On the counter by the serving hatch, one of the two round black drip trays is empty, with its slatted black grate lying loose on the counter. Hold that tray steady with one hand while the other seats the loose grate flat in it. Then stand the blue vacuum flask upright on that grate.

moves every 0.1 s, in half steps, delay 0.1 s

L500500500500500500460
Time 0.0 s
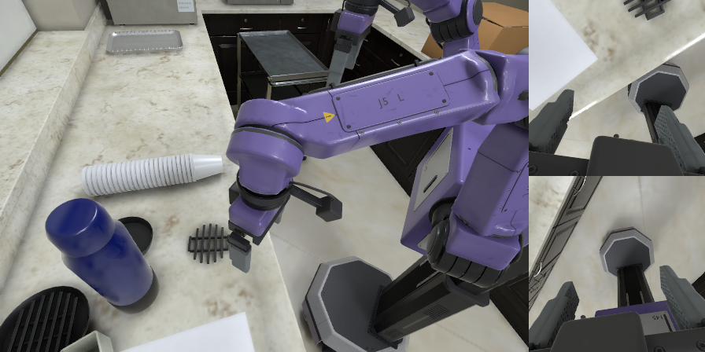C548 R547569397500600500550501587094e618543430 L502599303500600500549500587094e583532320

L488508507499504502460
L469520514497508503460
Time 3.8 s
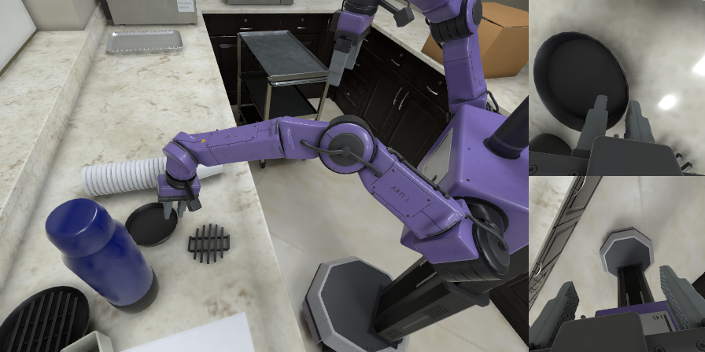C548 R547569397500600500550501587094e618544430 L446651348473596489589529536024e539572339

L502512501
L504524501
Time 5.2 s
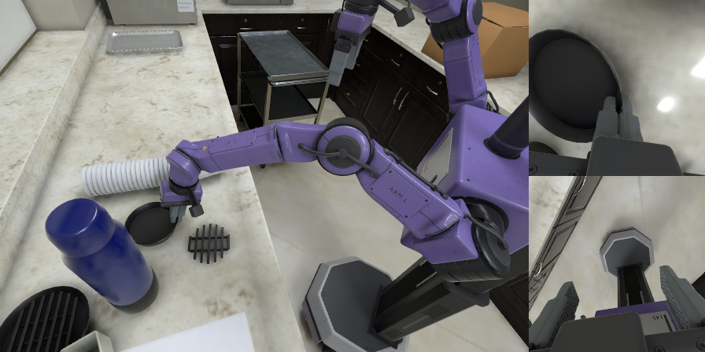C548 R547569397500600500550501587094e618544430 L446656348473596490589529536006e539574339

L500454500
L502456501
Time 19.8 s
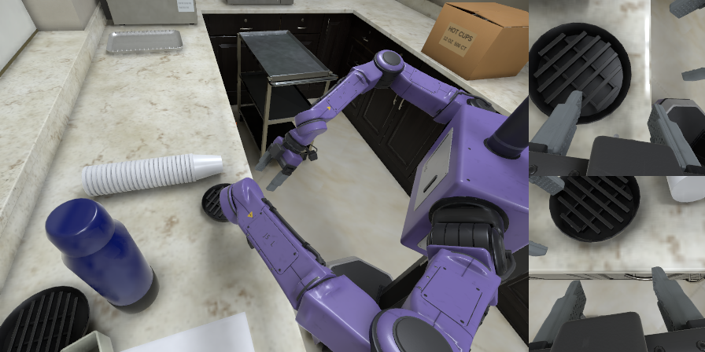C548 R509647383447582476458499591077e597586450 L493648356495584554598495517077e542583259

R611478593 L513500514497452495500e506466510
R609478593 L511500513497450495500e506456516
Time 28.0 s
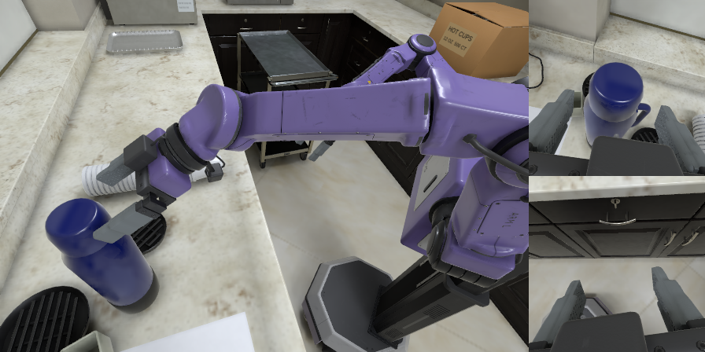C548 R540641409448582476458500591077e631581476 L445580303421553469463500593094e569535302

hold
hold
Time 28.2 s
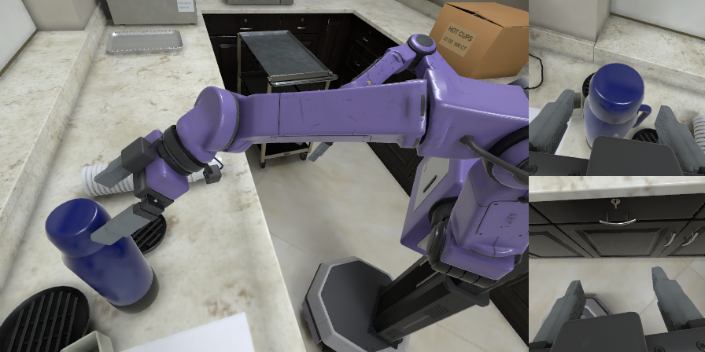C548 R540641409448582476458500591077e631581476 L445580303421553469463500593094e568535302

L487510494
L470520487
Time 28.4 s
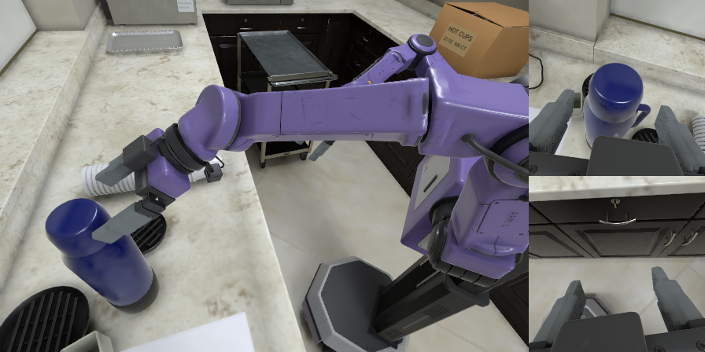C548 R540641410448582476458500591077e631581476 L445580303421553469463500593094e568535302

L457530482
L453534481
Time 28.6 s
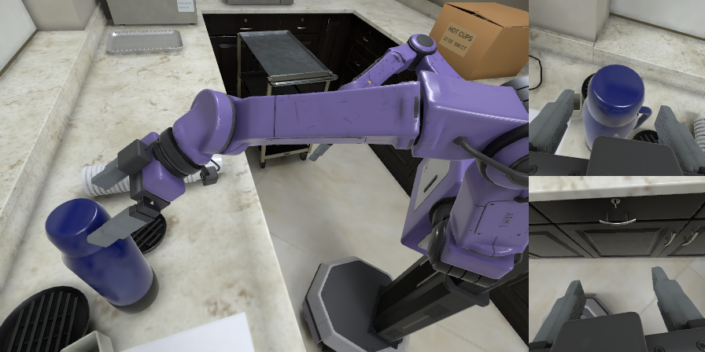C548 R540641409448582476458500591077e631581476 L442582302421553469463500593094e567535302

L454534479
L455530481
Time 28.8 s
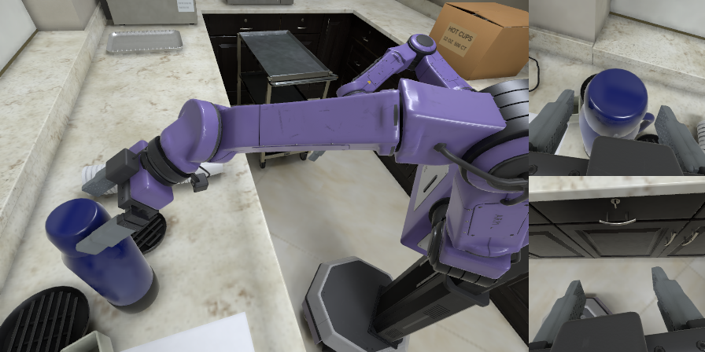C548 R540641409448582476458500591077e631581476 L438585301421553469463500593094e563537302

L459528482
L464524486
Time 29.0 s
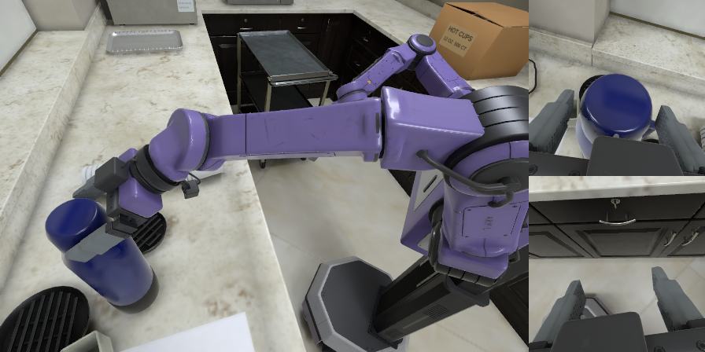C548 R540641409448582476458500591077e631581476 L435587299421553468463500593094e559539302

L476516489
hold
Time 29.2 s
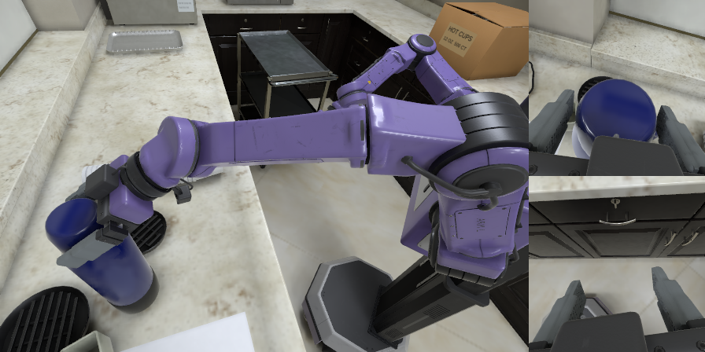C548 R540641409448582476458500591077e631581476 L431589298421553469463500593094e556541302

hold
L500498500500500500460
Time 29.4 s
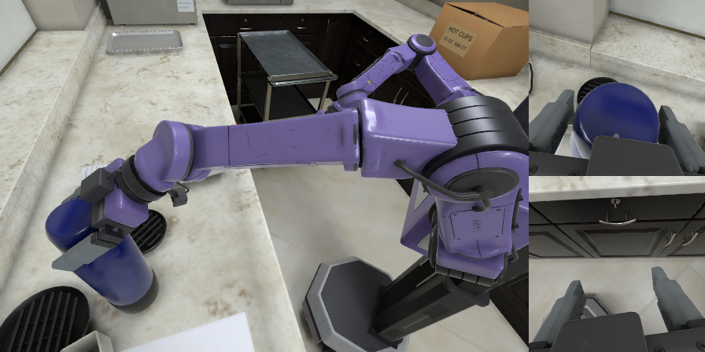C548 R540641409448582476458500591077e631581476 L430590297421553469463500593094e555542302

L502498501500500500460
L499500502500500500460
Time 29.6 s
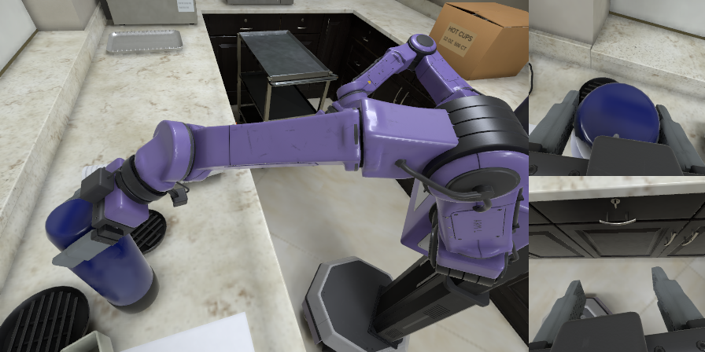C548 R540641409448582476458500591077e631581476 L431590297421553469463500593079e555542302

L500500500502500501490
L500498500502500501490
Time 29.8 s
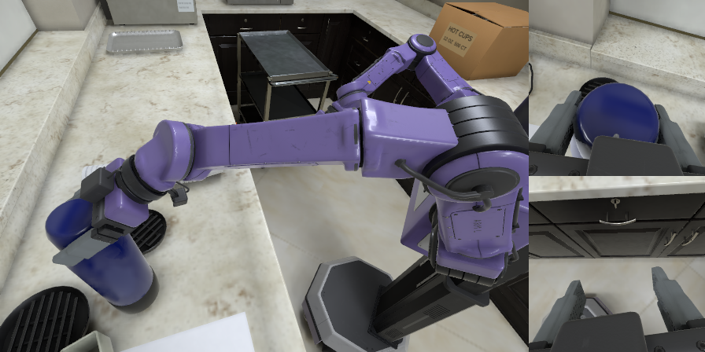C548 R540641409448582476458500591077e631581476 L431590297421553469463500593079e555542302

L500482500502500501490
L499464502
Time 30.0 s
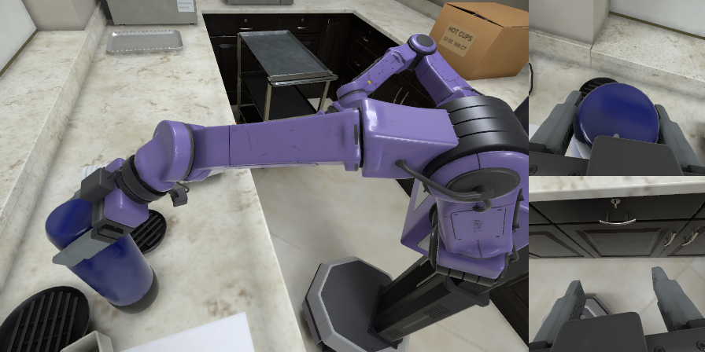C548 R540641409448582476458500591077e631581476 L431590297421553469463500593079e555542302

L499448502e505498481
L504446501e505498483
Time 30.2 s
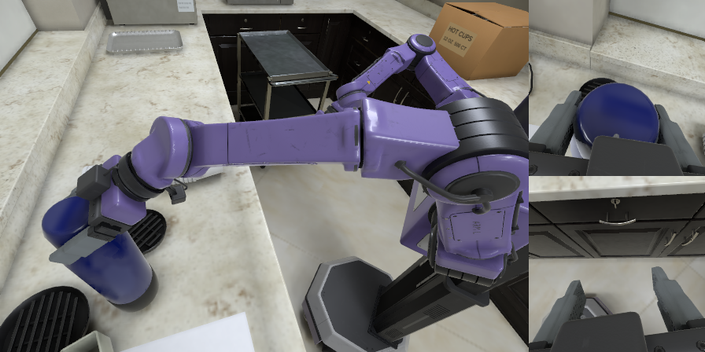C548 R539641409448582476458500591077e631581476 L430587297422554469463500593079e555542301

L506458502499500502500e504498487
hold
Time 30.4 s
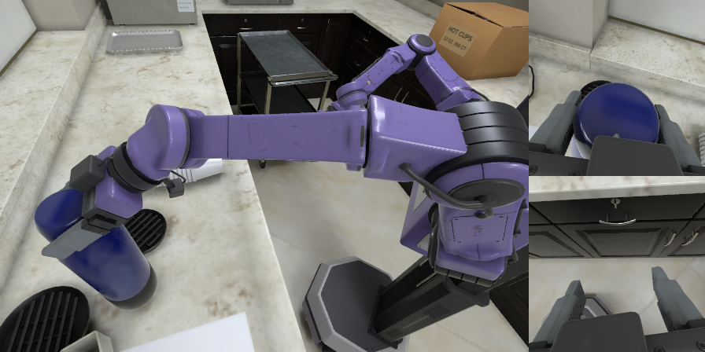C548 R540641409448582476458500591077e631581476 L430583297422554469463500593079e555542299

hold
hold
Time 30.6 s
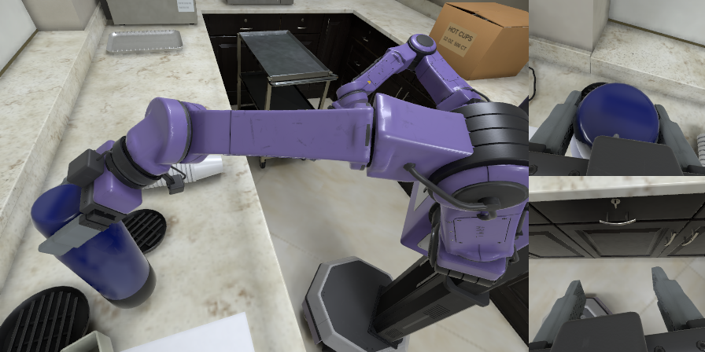C548 R540641409448582476458500591077e631581476 L430582298421553469463500593079e556542299

hold
hold
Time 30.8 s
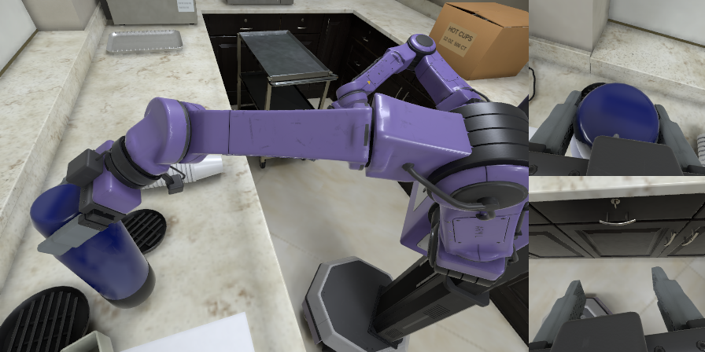C548 R540641409448582476458500591077e631581476 L430582298421553469463500593079e556542298

hold
hold
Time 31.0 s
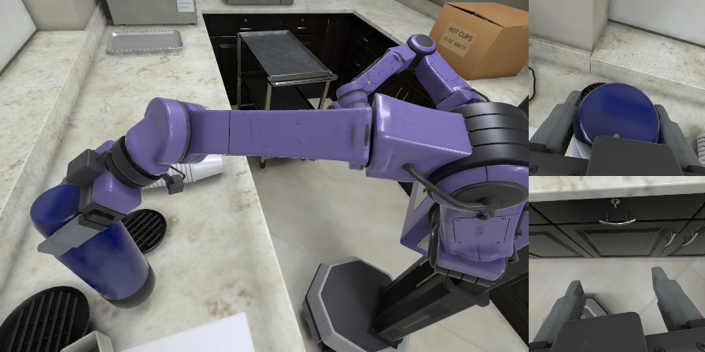C548 R540641409448582476458500591077e631581476 L430582298421553469463500593079e556542298

L506494502
hold
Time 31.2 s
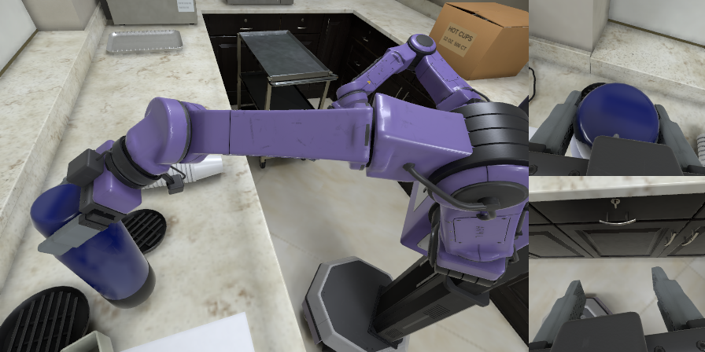C548 R540641409448582476458500591077e631581476 L430582298421553469463500593079e556542298

hold
hold
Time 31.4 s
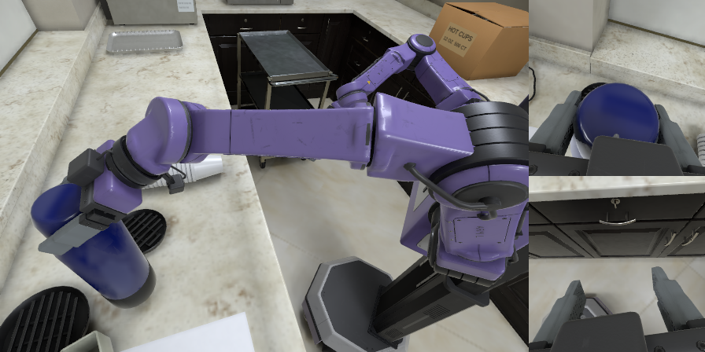C548 R540641409448582476458500591077e631581476 L431581298421553469463500593079e556541298

hold
hold
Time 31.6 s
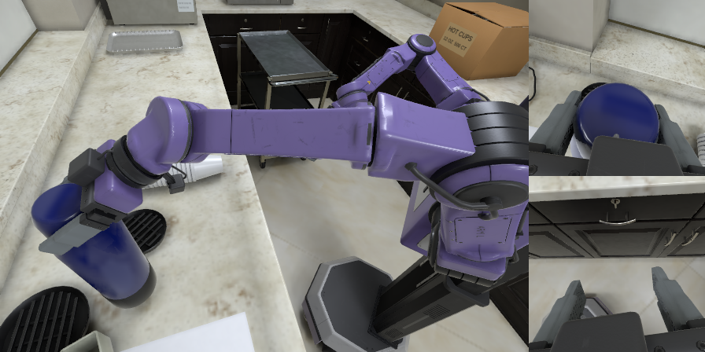C548 R540641409448582476458500591077e631581476 L431581298421553469463500593079e556541298

L497496520
L492494542
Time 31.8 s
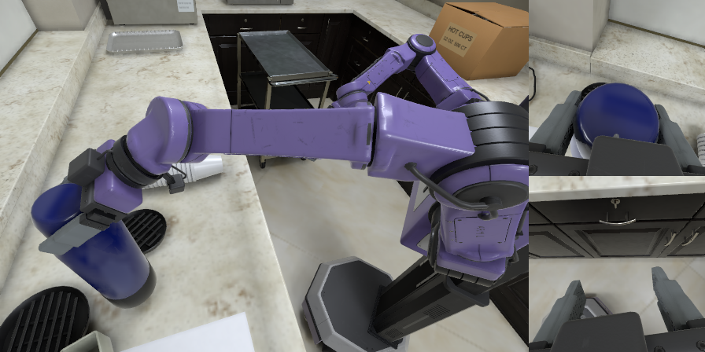C548 R540641409448582476458500591077e631581476 L431581298421553469463500593079e556541298

L483494574
L477494597
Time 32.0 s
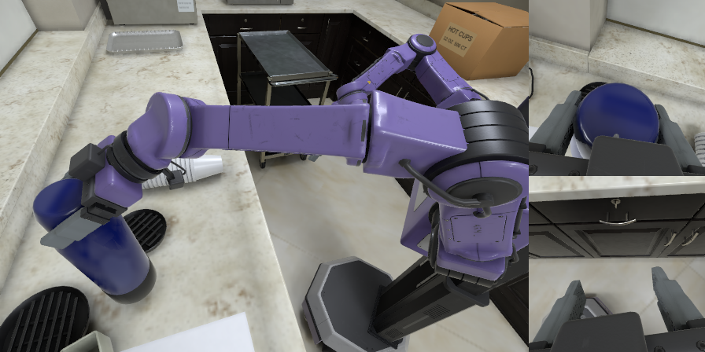C548 R540641409448582476458499591077e631581476 L430581301421553469463500593079e555542300

L472496613
L471496619
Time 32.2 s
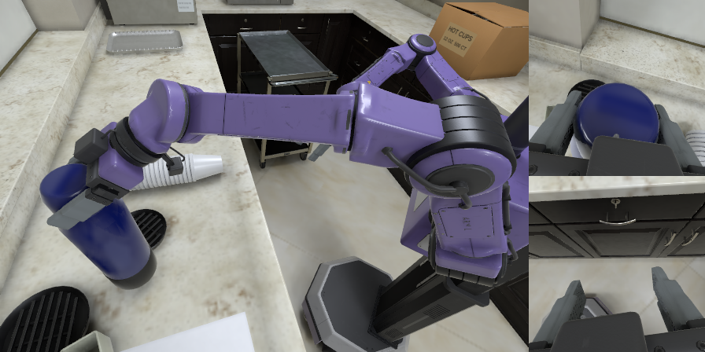C548 R540641409448582476458500591077e631581476 L428581309421553468463500593079e553543304

L471496619
L472498613
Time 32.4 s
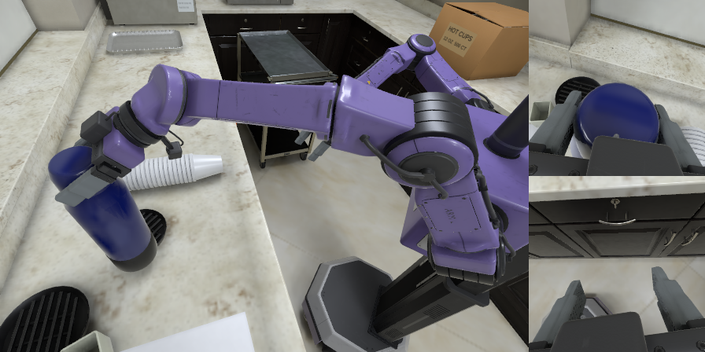C548 R540641410448582476458500591077e631581476 L425581319422553468463500593079e549546310

L479508590
L485518562
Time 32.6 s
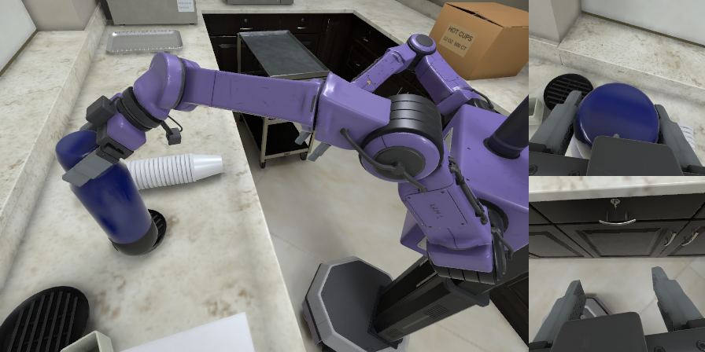C548 R540641409448582476458500591077e631581476 L422581328422553468462500593079e546550316

L493522533
L499520512
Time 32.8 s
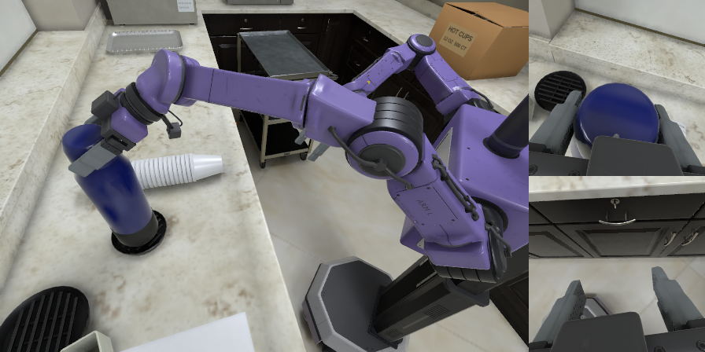C548 R540641410448582476458500591077e631581476 L421583333421553469463500593079e543554320

L503512503
L504504499
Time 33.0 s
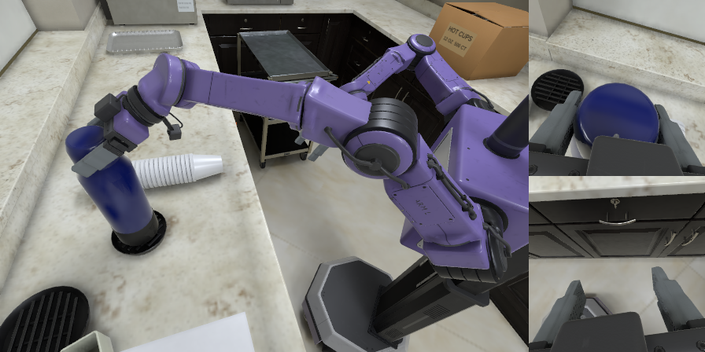C548 R540641409448582476458500591077e631581476 L421585334421553469463500593079e543555321

hold
hold
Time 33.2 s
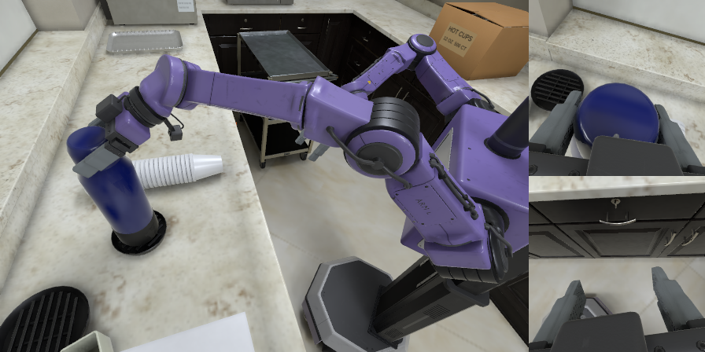C548 R540641409448582476458500591077e631581476 L421585334421552469463499593079e543555322

hold
hold
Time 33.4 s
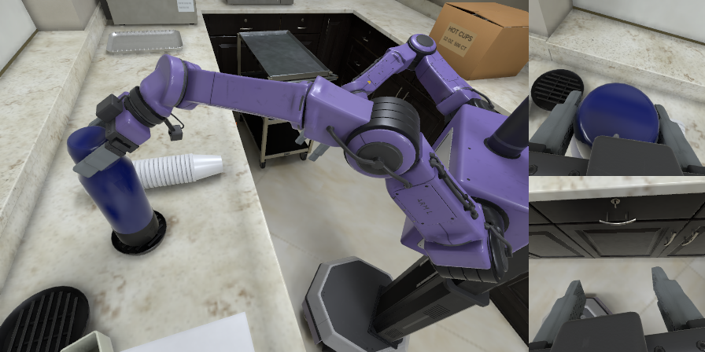C548 R540641410448582476458500591077e631581476 L421585334421552469463500593079e543555322

L500498500500500500500
hold
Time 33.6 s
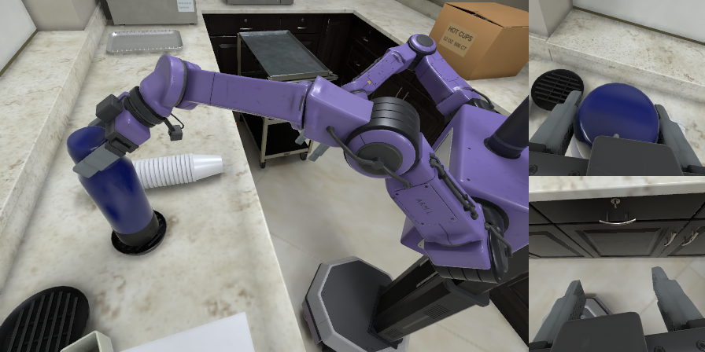C548 R540641409448582476458500591077e631581476 L421585334421553469463499593079e543555322

L500498500
hold
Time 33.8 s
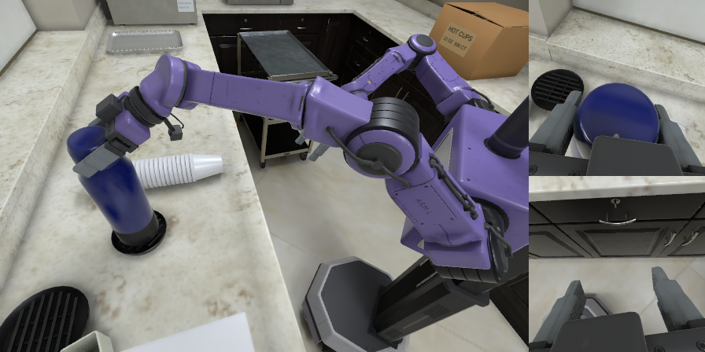C548 R540641409448582476458500591077e631581476 L421585334421553469463500593079e543555322

hold
hold
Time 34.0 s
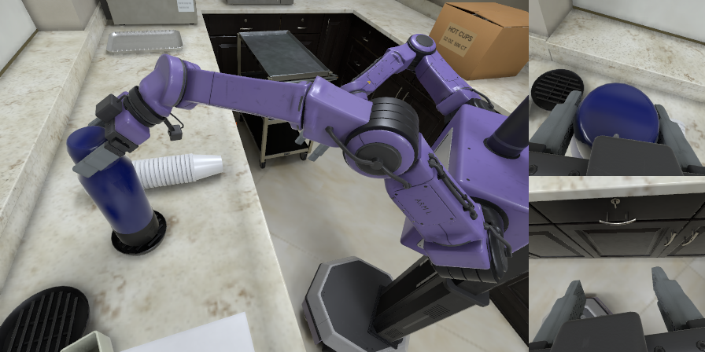C548 R540641409448582476458500591077e631581476 L421585334421553469463500593079e543555322

hold
hold
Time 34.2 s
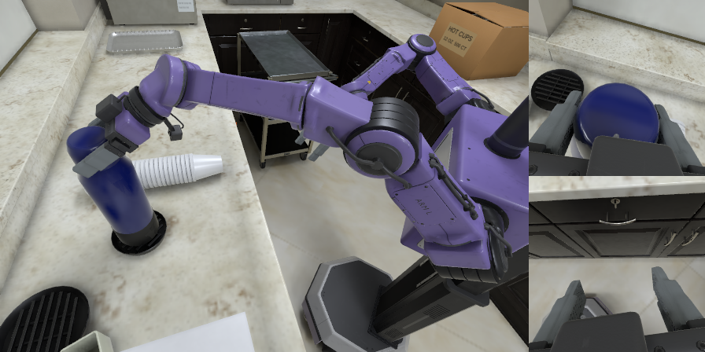C548 R540641409448582476458500591077e631581476 L421585334421553469463500593079e543555322

hold
hold
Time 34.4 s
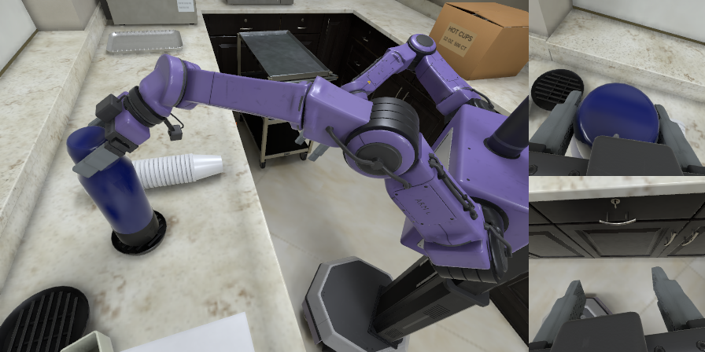C548 R540641409448582476458500591077e631581476 L421585334421553469463500593079e543555322

L502498501500500500516
hold
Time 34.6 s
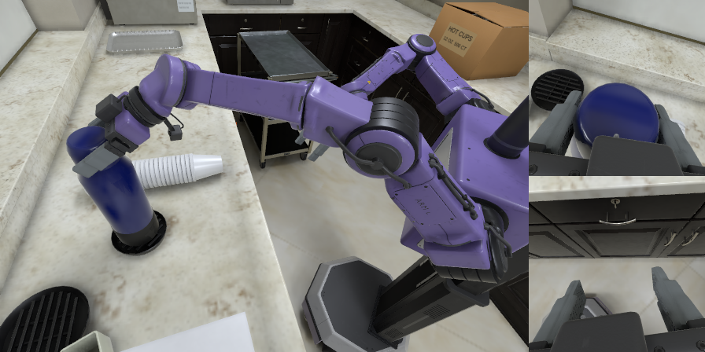C548 R540641409448582476458500591077e631581476 L421585334421553469463500593079e543555322

hold
L500500500
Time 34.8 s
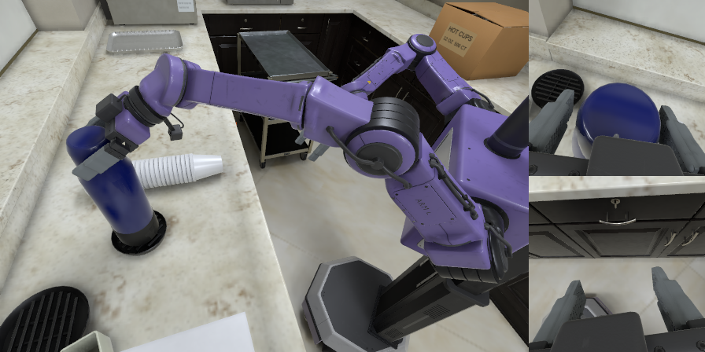C548 R540641409448582476458500591077e631581476 L421585334421553469463500593094e543555322

L506498502
L521490508
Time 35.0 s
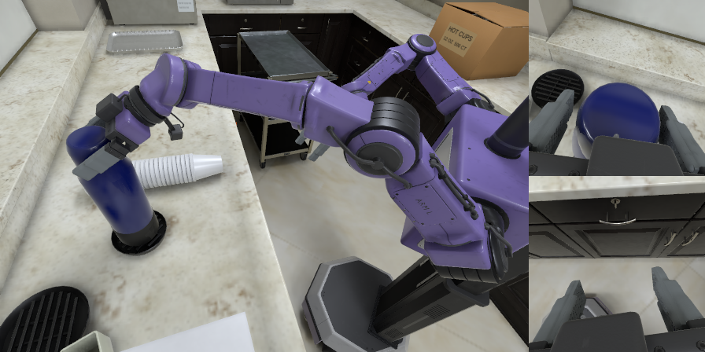C548 R540641409448582476458500591077e631581476 L421585334421553469463500593094e543555322

L539478515
L556468522
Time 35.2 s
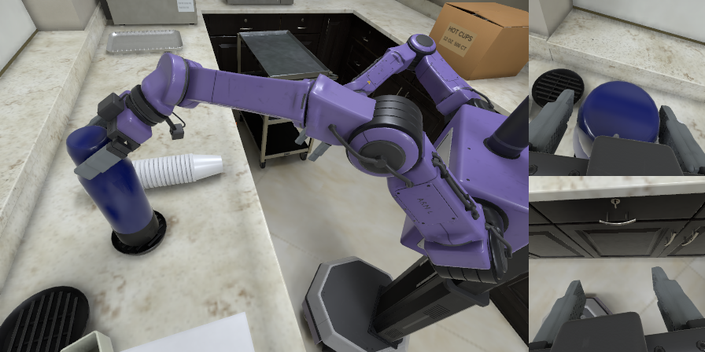C548 R540641409448582476458500591077e631581476 L422584335421553469463500593094e544554322

L566458525
L570456526
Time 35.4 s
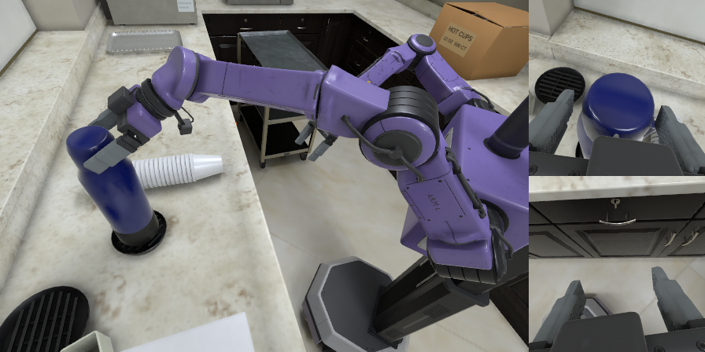C548 R540641409448582476458500591077e631581476 L427581337421552469463499593094e547551322

L573452529
L583448532
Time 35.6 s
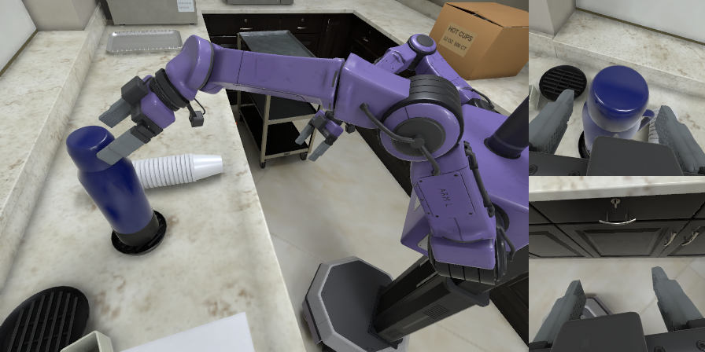C548 R540641409448582476458500591077e631581476 L433578339421552469463499593094e552547322

L584444534
L577450530
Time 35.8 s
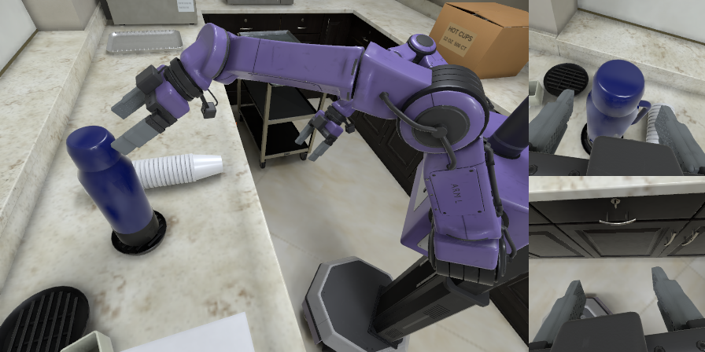C548 R540641409448582476458500591077e631581476 L439573341421552469463499593094e558543323

L556462522e538478496
L532480511
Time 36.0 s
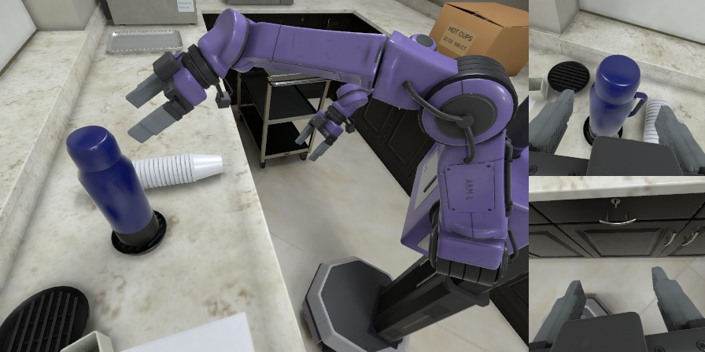C548 R540641409448582476458500591077e631581476 L446569344421552469463499593094e564540323

hold
hold
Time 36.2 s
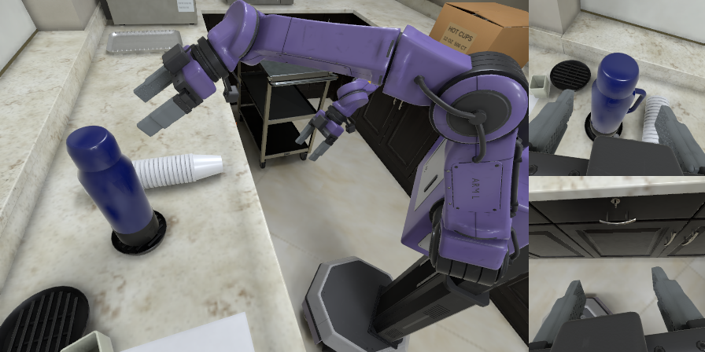C548 R540641410448582476458500591077e631581476 L449567345421552469463499593094e566538323

hold
hold
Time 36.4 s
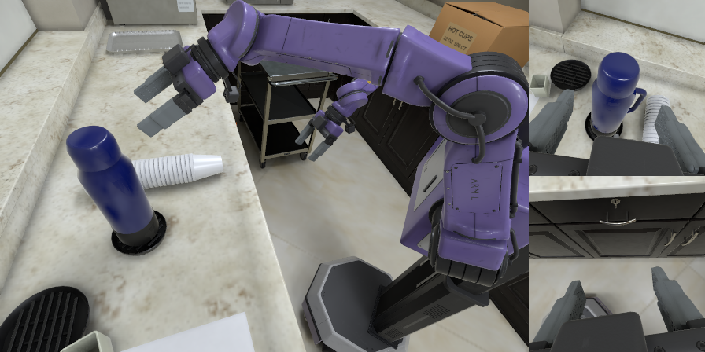C548 R540641409448582476458500591077e631581476 L449567345421553469463500593094e566538323

hold
hold
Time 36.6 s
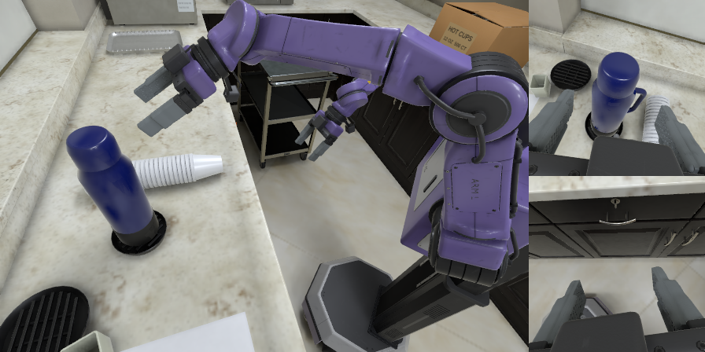C548 R540641409448582476458500591077e631581476 L449567345421553469463500593094e566538323

L498500499
L496502499
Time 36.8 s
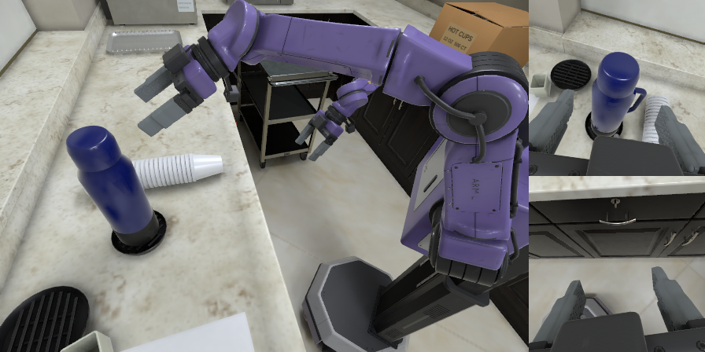C548 R540641409448582476458500591077e631581476 L449567345421553469463500593094e566538323

hold
hold
